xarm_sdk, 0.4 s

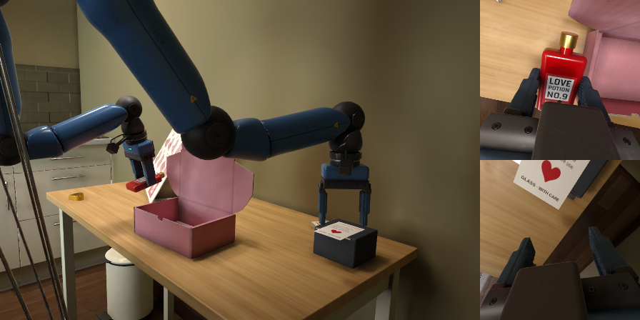R 562 -432 136, 0 -4 -100, 60 -80 3, 80. L 459 174 142, 25 1 -97, -5 -100 -2, 56. Base. Camera -183 -763 390, 75 64 -16, 66 -75 3
right.set_servo_cartesian([562.4, -431.8, 135.9, 178.1, 1.4, 36.5])
right.set_gripper_position(720)
left.set_servo_cartesian([459.3, 173.7, 142.3, -178.9, -14.2, -3.3])
left.set_gripper_position(504)
base.move(0.0, 0.0, 0.0)

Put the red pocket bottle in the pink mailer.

right.set_servo_cartesian([562.1, -432.3, 135.8, 178.1, 1.4, 36.5])
left.set_servo_cartesian([454.2, 64.4, 132.2, -180.1, -7.4, -1.1])
left.set_gripper_position(474)
base.move(-0.1, 0.0, 0.0)
